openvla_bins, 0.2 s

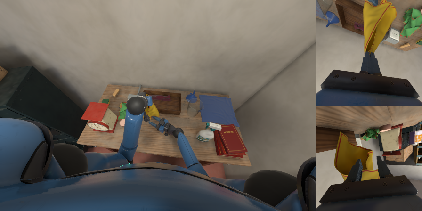R -48 115 827, -84 -34 43, -53 71 -47, 44. L -70 -40 648, 9 -18 98, -99 7 10, 2. Base. Camera 879, 0 -56 -83

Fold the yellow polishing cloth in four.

121 124 130 126 129 127 119 128 128 128 128 128 128 0 128 128 128
